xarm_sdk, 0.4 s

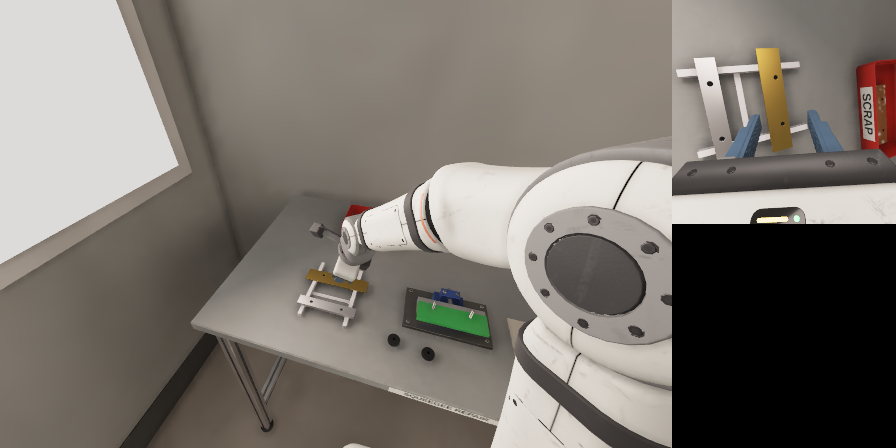R 477 263 92, 41 26 -87, 91 -12 40, 56. Camera 9 170 590, 78 18 -60, 23 -97 0
arm.set_servo_cartesian([477.2, 263.3, 91.5, 155.6, -16.5, 89.7])
arm.set_gripper_position(430)

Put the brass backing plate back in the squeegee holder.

arm.set_servo_cartesian([479.0, 271.0, 89.3, 155.8, -17.3, 90.1])
